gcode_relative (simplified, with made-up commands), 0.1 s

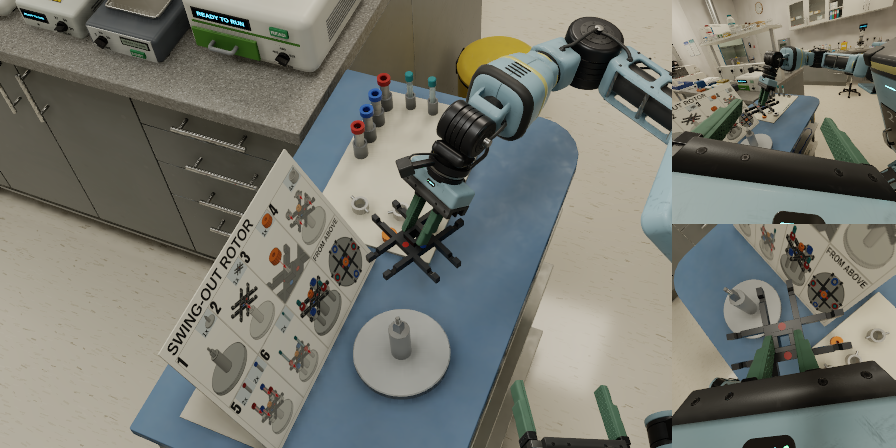R 581 -267 1075, 43 29 -85, 56 -83 0, 28. L 426 116 1226, 6 -100 -7, -93 -3 -37, 110. Base. Camera 616 591 2296, 7 -59 -81, -99 4 -11

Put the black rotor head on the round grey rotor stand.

T1 G91 G1 X1.1 Y17.2 Z6.6 A-0.1 B0.1 C3.8 S19.3
